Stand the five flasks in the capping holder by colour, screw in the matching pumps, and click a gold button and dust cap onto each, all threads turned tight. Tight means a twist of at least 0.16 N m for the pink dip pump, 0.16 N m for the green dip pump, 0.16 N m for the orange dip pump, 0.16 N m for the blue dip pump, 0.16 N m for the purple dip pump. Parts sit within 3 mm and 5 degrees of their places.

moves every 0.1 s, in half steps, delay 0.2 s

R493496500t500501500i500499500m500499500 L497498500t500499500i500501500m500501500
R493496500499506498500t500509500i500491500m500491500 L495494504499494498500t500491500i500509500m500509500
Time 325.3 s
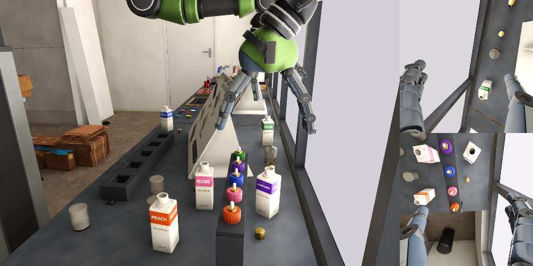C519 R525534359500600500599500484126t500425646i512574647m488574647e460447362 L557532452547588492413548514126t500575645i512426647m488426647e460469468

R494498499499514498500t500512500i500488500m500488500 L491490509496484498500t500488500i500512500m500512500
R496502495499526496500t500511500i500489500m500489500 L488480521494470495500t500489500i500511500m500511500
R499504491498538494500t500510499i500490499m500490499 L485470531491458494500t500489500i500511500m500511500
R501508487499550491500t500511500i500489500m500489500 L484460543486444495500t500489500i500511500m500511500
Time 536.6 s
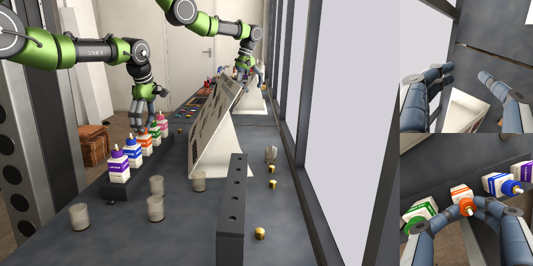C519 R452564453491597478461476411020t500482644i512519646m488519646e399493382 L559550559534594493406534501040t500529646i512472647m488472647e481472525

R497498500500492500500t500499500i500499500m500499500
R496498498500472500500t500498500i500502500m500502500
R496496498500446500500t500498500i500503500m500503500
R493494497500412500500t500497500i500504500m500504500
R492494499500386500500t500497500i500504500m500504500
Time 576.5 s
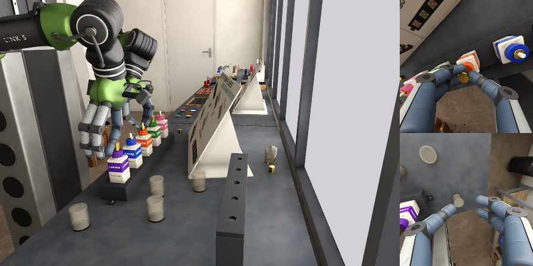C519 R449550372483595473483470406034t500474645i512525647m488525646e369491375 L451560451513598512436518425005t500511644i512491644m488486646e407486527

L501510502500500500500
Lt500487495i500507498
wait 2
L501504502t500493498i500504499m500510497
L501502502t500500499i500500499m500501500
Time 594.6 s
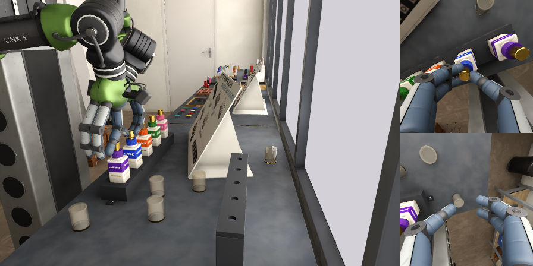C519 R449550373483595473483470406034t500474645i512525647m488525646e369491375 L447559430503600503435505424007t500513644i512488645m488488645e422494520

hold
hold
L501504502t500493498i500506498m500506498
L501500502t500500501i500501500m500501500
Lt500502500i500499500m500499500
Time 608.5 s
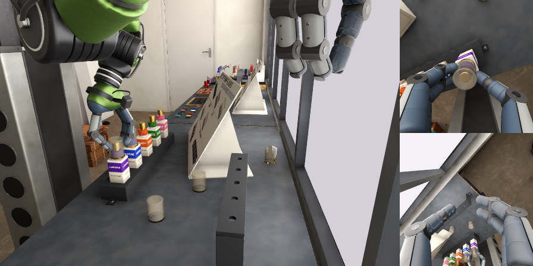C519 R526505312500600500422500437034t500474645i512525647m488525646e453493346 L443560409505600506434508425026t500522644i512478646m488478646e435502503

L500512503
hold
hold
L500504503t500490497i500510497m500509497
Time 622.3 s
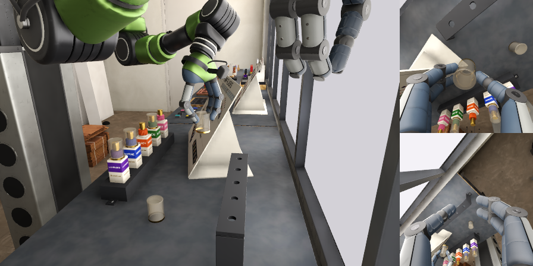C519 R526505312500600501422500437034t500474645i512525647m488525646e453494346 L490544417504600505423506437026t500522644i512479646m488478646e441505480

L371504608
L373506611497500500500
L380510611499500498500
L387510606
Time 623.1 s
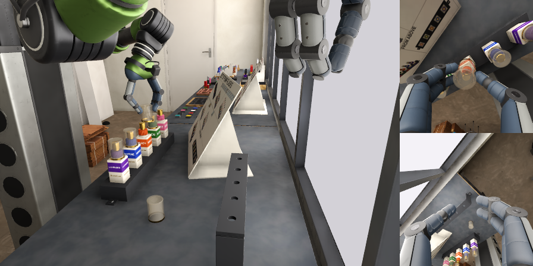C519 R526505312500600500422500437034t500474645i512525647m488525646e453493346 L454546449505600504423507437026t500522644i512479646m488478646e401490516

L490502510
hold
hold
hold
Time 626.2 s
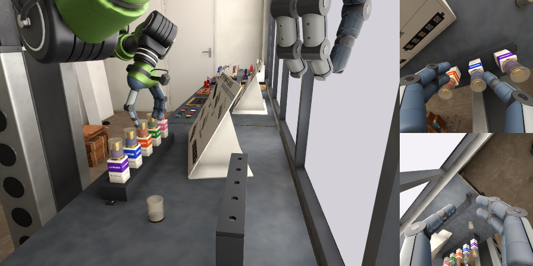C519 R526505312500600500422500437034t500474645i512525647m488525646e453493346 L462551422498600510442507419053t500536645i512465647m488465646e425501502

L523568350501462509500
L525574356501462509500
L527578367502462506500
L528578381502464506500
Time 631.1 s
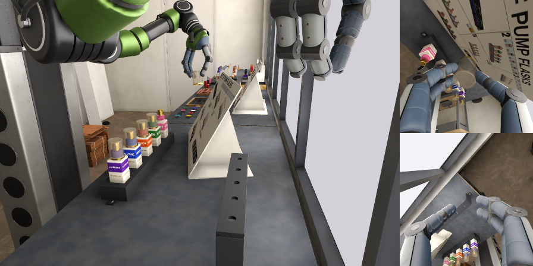C519 R526505312500600500422500437034t500474645i512525647m488525646e453493346 L488529499495596472586490450026t500521644i512478646m488477646e421500460

L367578483520460518500
L392574470519466516500
L423566472515474514500
L454550481511482509500
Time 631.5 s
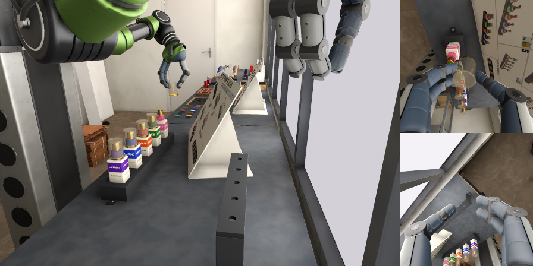C519 R526505312500600500422500437034t500474645i512525647m488525646e453493346 L466542499492598480596502472026t500521644i512478646m488477646e420491436

L477530492506490505500
hold
hold
L497502502501500502500
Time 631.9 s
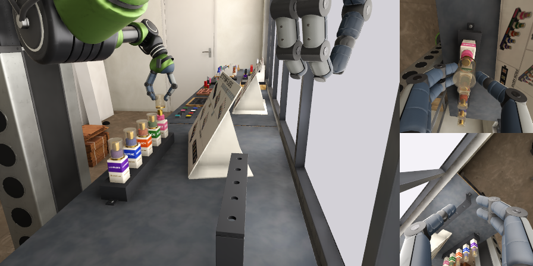C519 R526505312500600500422500437034t500474645i512525647m488525646e453493346 L461548496490598484598507480026t500521644i512478646m488477646e421486428

hold
L498500501
hold
L500502503
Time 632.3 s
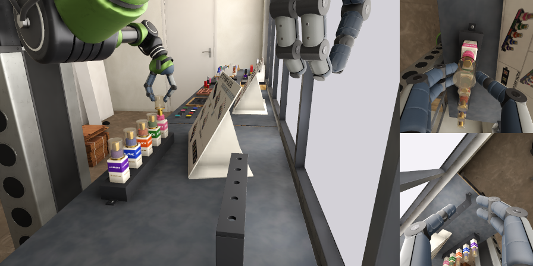C519 R526505312500600500422500437034t500474645i512525647m488525646e453493346 L461548496489598484598508480026t500521644i512478646m488477646e420486428

L500518503
L500534503503500500500
L501548502
L500550500
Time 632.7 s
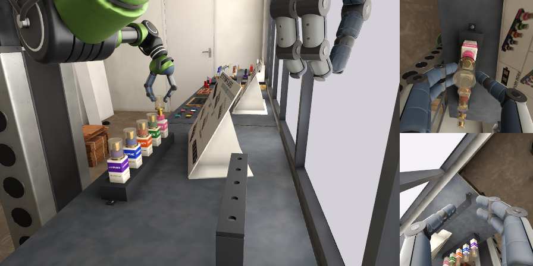C519 R526505312500600500422500437034t500474645i512525647m488525646e453493346 L461550496489598484598508480026t500521644i512478646m488477646e419486428

L498542501
L498532501
L500522503
L500518503
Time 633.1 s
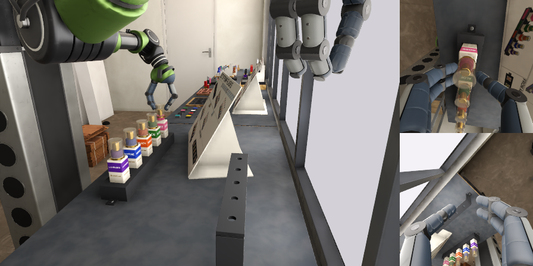C519 R526505312500600500422500437034t500474645i512525647m488525646e453493346 L461557496489598486598508480027t500522644i512478646m488477646e419486429

L498516504
L497514502
hold
hold
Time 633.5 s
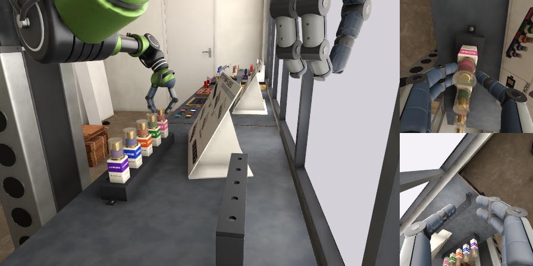C519 R526505312500600500422500437034t500474645i512525647m488525646e453493346 L461560496489598486598508480027t500522644i512478646m488477646e419487430

L500510503
hold
Lt500481494m500519494
hold
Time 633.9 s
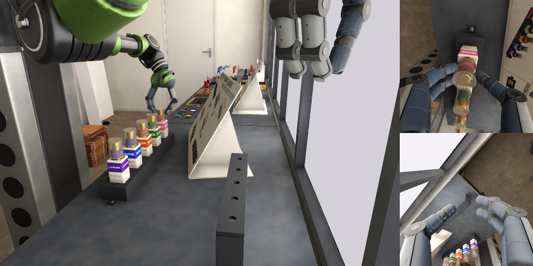C519 R526505312500600500422500437034t500474645i512525647m488525646e453493346 L461560496489598486598508480027t500522644i512478646m488477646e419487430

L498508501t500490497i500509497m500510497
L498502501t500500499i500500501m500500501
L500500503t500501500i500499500m500499500
Lt500502500i500498500m500498500
L499488506t500503500i500497499m500497499
L499466508504500499500t500508501i500493500m500493500
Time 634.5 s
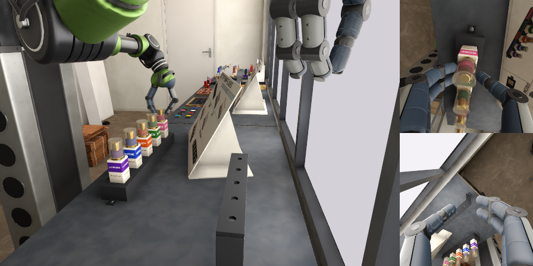C519 R526505312500600500422500437034t500474645i512525647m488525646e453494346 L461560496489598486598508480032t500524644i512476646m488475646e418487430

L503440528512500499500t500508501i500492500m500492500
L508422556518500497500i500494501m500495501
L514416591524500495500m500498501
L519424619528500495500t500502500
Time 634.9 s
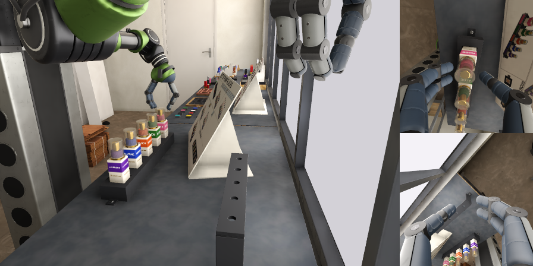C519 R526505312500600500422500437034t500474645i512525647m488525646e453493346 L462552500489599491598509480046t500532645i512468646m488467646e418486429

L520436631530500493500
L523448631528500495500
L519460615524500495500
L514470591518500497500
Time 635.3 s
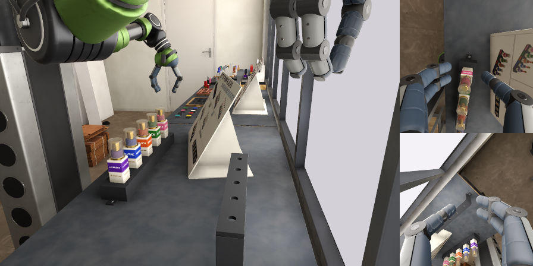C519 R526505312500600500422500437034t500474645i512525647m488525646e453493346 L466540523493599509598508482049t500533645i512467647m488467647e425493439

L508482559513500498500
L502490530
hold
hold
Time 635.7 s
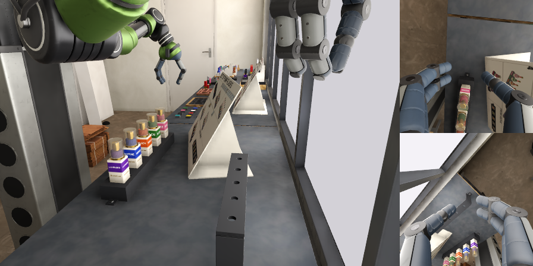C519 R526505312500600500422500437034t500474645i512525647m488525646e453493346 L468536533494599516598508483049t500534645i512467647m488467647e428497447

L498500501
hold
hold
hold
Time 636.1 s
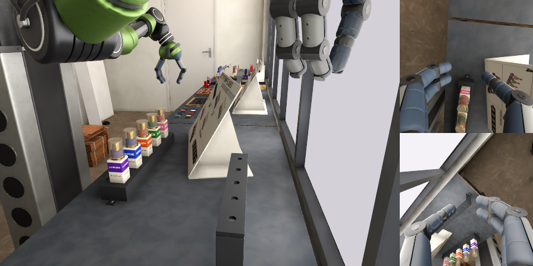C519 R526505312500600500422500437034t500474645i512525647m488525646e453493346 L468536533494598516598508483049t500534645i512467647m488467647e428497447

L498502501
hold
hold
hold
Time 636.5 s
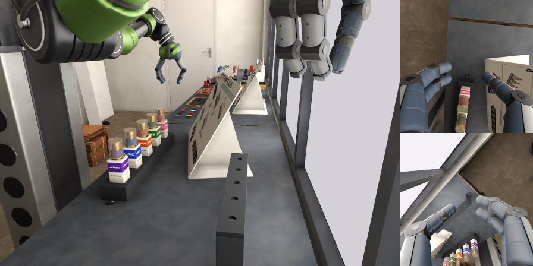C519 R526505312500600500422500437034t500474645i512525647m488525646e453493346 L468537533494598516598508483049t500534645i512467647m488467647e428497447

hold
hold
hold
hold
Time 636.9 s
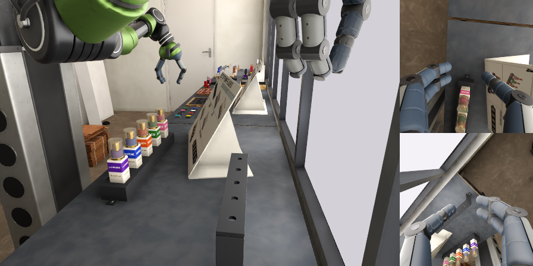C519 R526505312500600500422500437034t500474645i512525647m488525646e453493346 L468537533494598516598508483049t500534645i512467647m488467647e428497447

done
